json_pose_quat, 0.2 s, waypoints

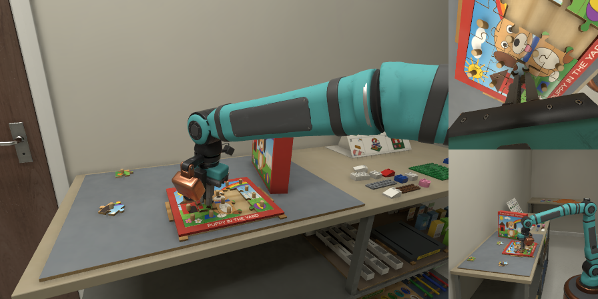R 540 478 47, 12 5 -99, -50 -86 -10, 10. Camera -70 429 400, 95 0 -31, 0 -100 1
{"arm": {"position": [0.540, 0.478, 0.047], "rotation": [0.038, -0.963, 0.261, -0.054], "gripper": 0.010}}

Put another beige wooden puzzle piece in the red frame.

{"arm": {"position": [0.541, 0.479, 0.044], "rotation": [0.038, -0.963, 0.261, -0.053], "gripper": 0.000}}
